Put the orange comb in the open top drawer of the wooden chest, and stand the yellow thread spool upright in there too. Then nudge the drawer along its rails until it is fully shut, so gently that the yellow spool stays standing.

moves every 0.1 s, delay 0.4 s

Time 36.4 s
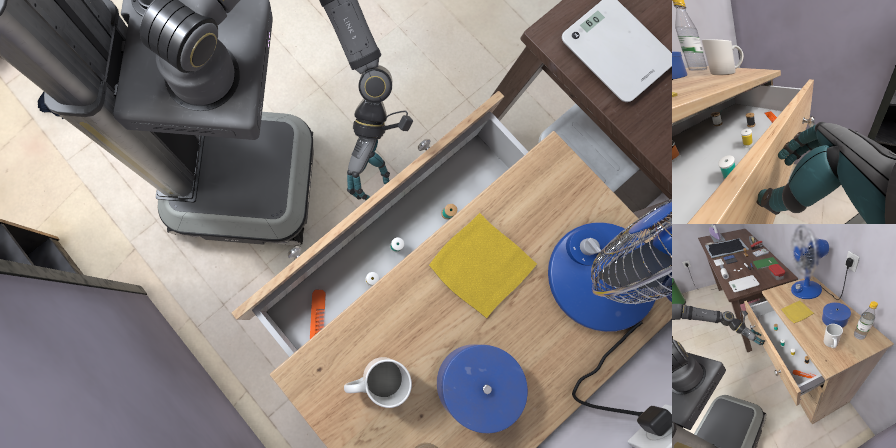C579 R521774320544572446423500437042t513512605i516566605m503567606e480706419

R525501470i504503501
R524501471i504503501
R522500473
R520500475
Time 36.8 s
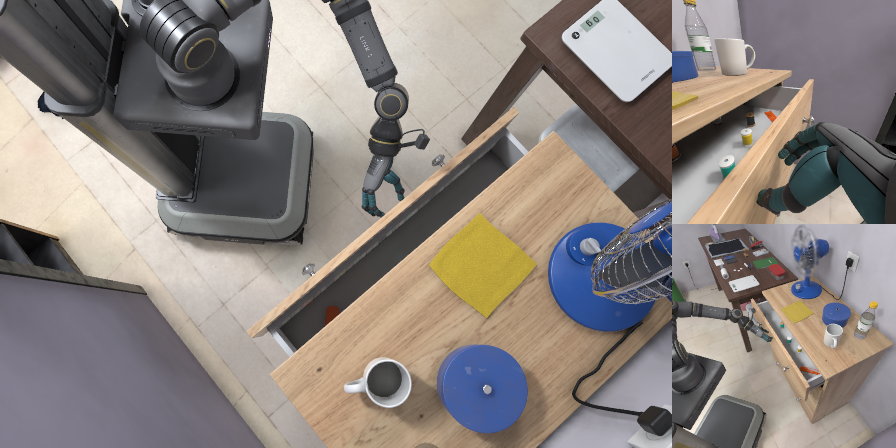C579 R529774311544572446423500437042t513512605i516566605m503567606e487708411

R517500479i503504500
R514500483
R511500487
R508500491
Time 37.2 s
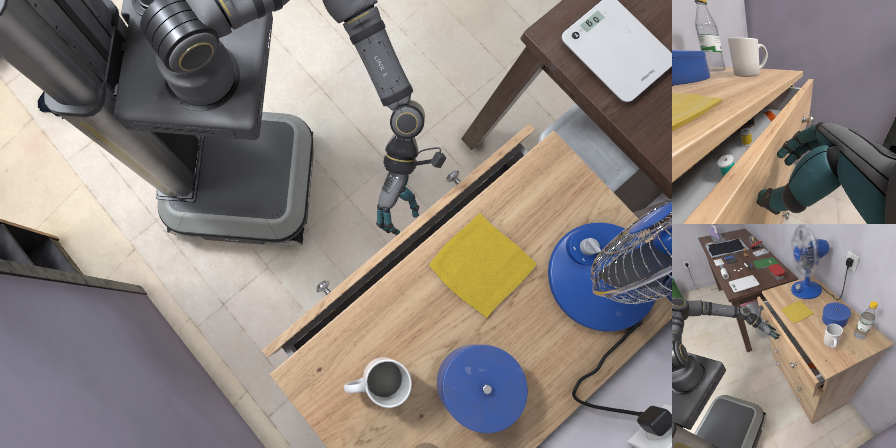C579 R536775302544572446423500437042t513512605i518566605m503567606e492710402

R505500493
hold
R503500496i503504501
hold
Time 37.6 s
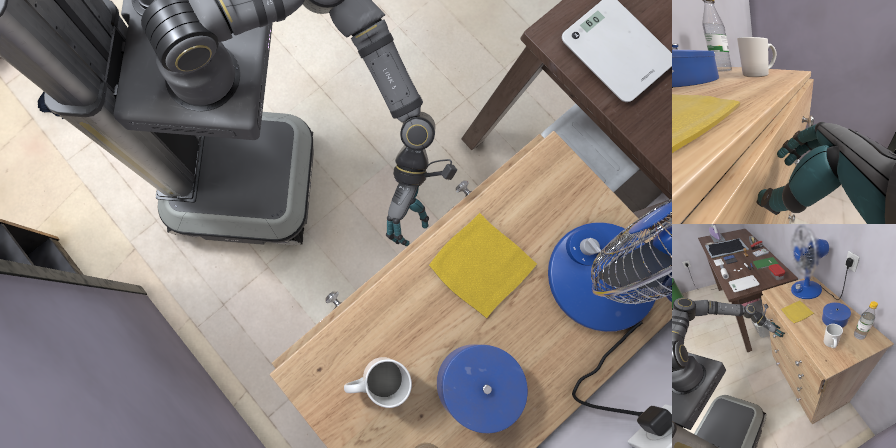C579 R541775297544572446423500437042t513512605i518566605m503567606e495712396

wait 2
R503500496
R504500494i503505500
R506500492
R507500491
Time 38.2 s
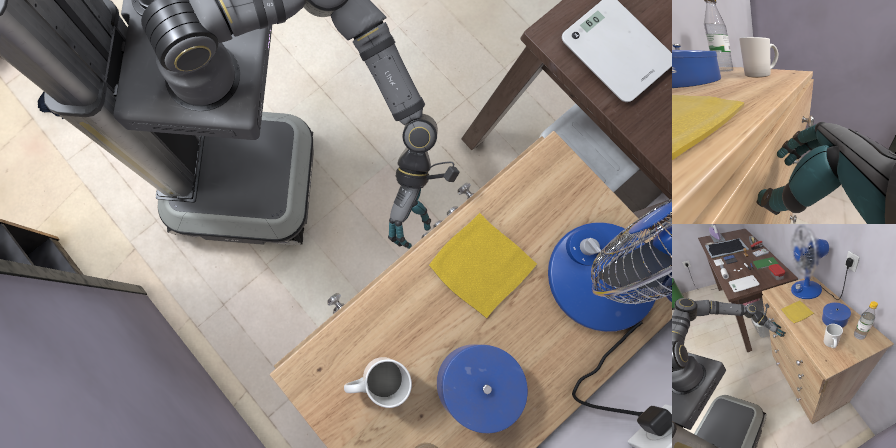C579 R541775296544572446423500436042t513512605i518566606m503567606e495712395

R507500491
R506500491
R506500492
R506500492
R506500491
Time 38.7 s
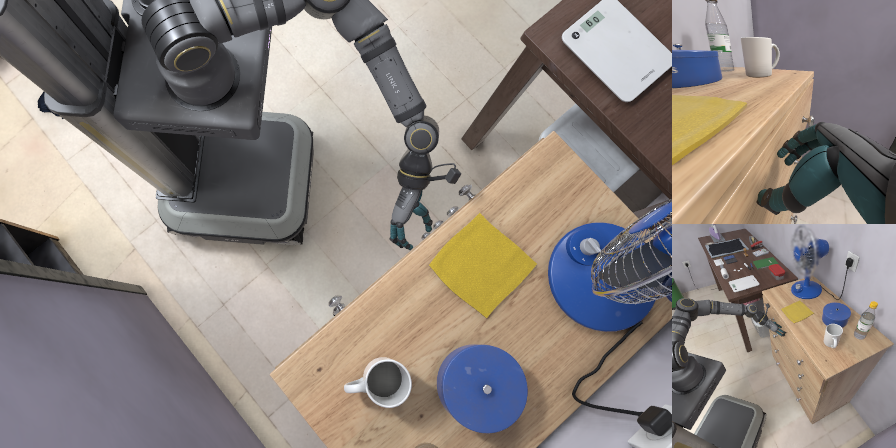C579 R542775295544572446423500436042t513512605i518567605m503567606e495713394

R506500491
R506500491i502505501
R506500492
R507500490
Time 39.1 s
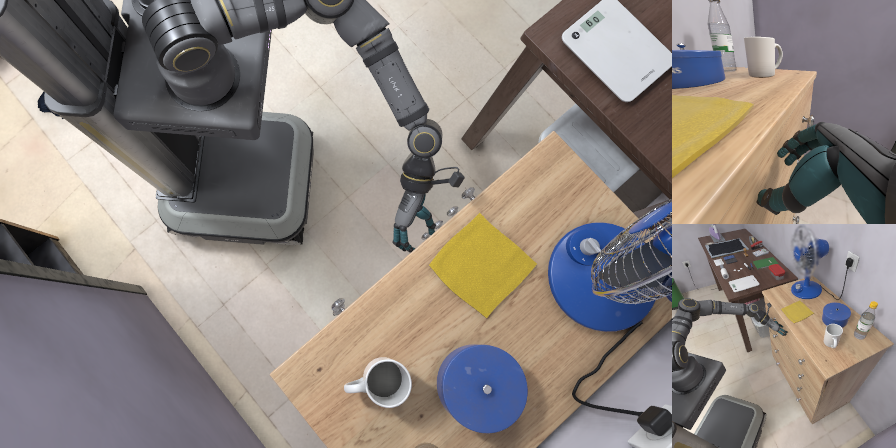C579 R544775294544572446423500436042t513512605i518567605m503567606e496713392

R508501489
R500501499500499500500
R500502500
hold
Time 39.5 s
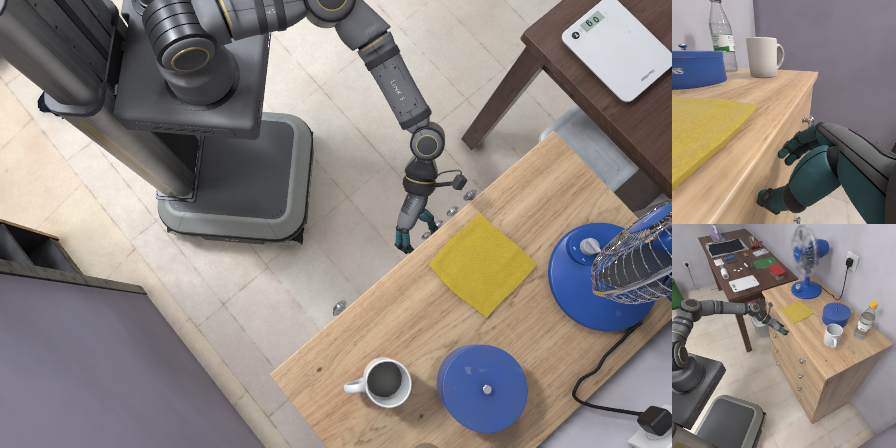C579 R545774292544572446423500437042t513512605i517566605m503567606e496713390

Ri505505500
hold
R501500497
R499500499t500495500i504511500m500505500
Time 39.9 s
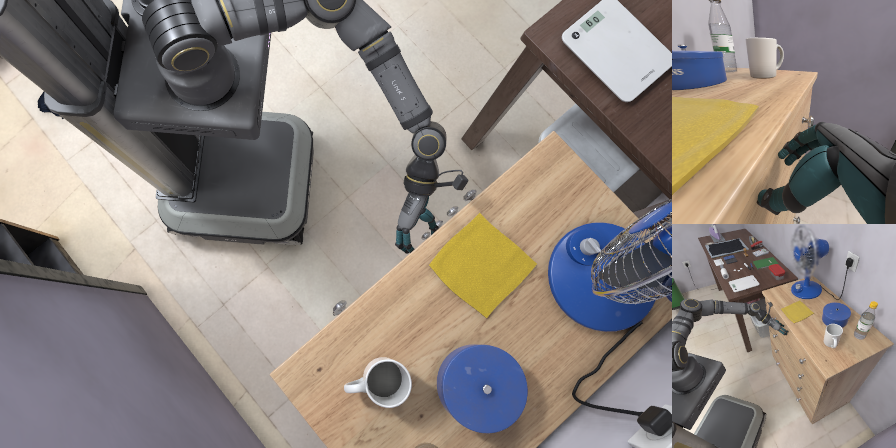C579 R545774292543572446422500437042t513512605i516567606m503567606e496713390

R496499503499498500500t500489500i505518499m500511500
R490497510t500487500i504523498m500513500
R484493519i504518497
R478485527i497501500
R475477531i495493501
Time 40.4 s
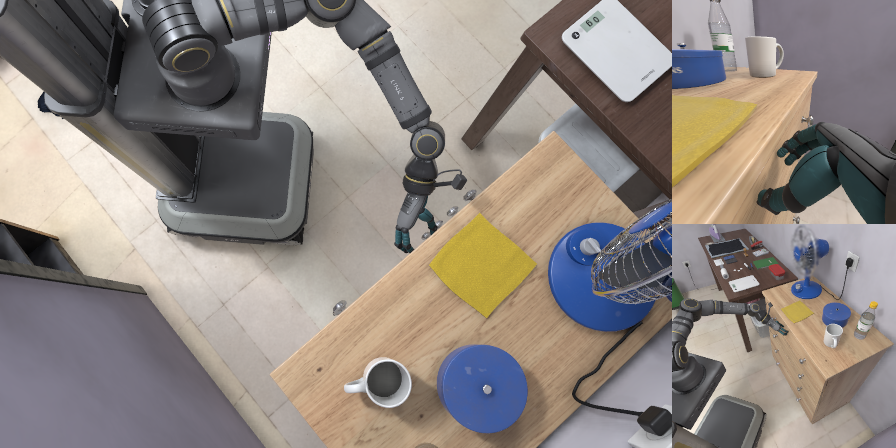C579 R545775293544572446422500437044t513511605i519568606m503568606e496713391

R474472531i495491502
R475471529
R479474524i499498500
R484480517
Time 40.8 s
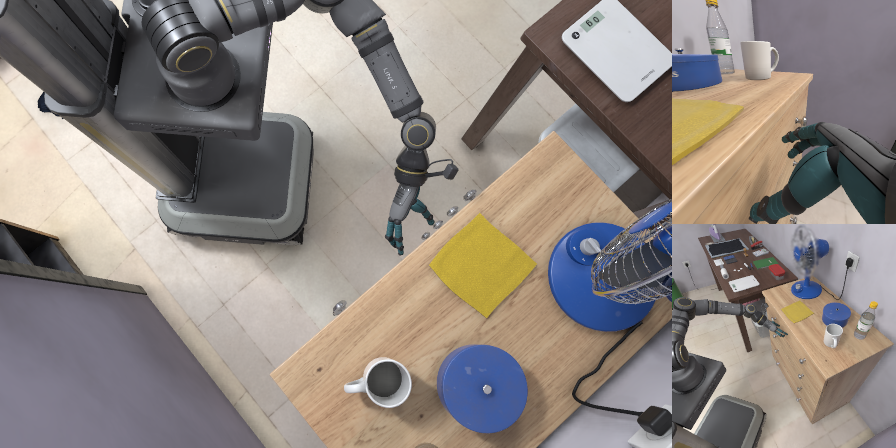C579 R540772298545572446424499436074t513499605i523590604m503580606e494710398

R490487510
hold
hold
hold
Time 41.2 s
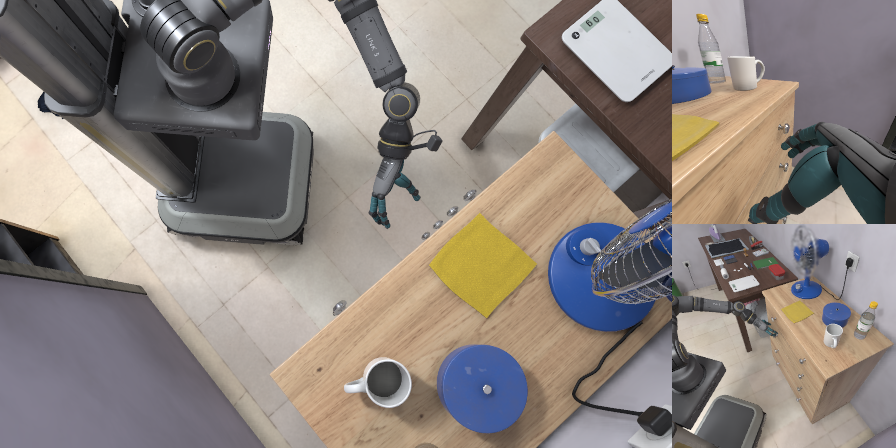C579 R532764307545571447424500435070t513498605i518581606m503580606e486701410

hold
hold
hold
R500500500
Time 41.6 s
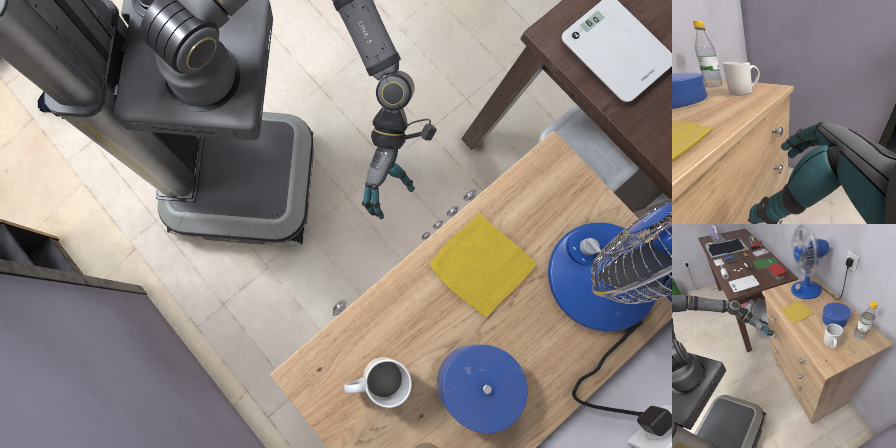C579 R529760311545572446424499435070t513498605i518581605m503580606e484699413

hold
hold
hold
hold
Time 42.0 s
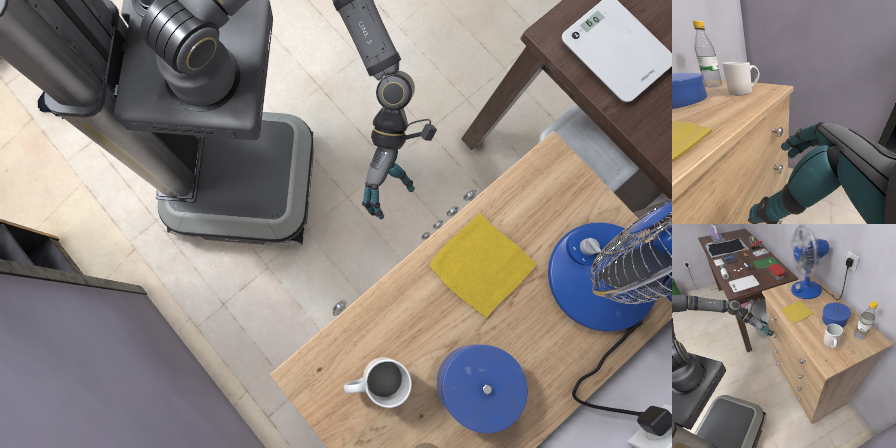C579 R529760311544572446423499436070t513498605i518581605m503580606e484699413

hold
hold
hold
hold
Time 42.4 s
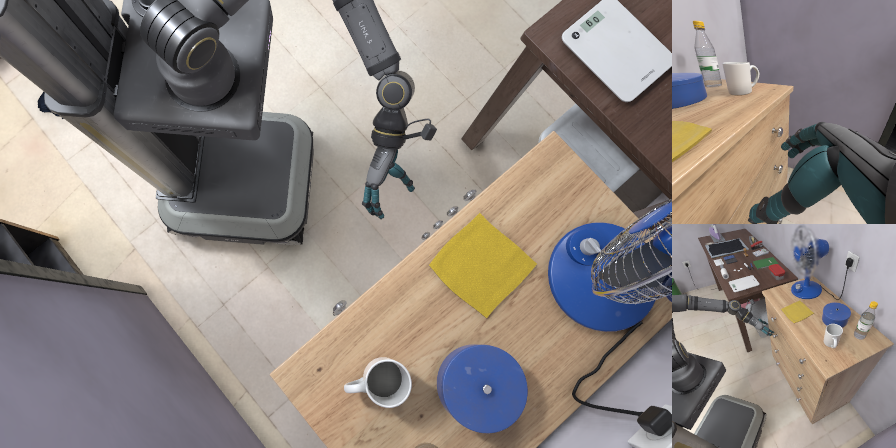C579 R529760311544572446423499436070t513498605i518581605m503580606e484699413

done
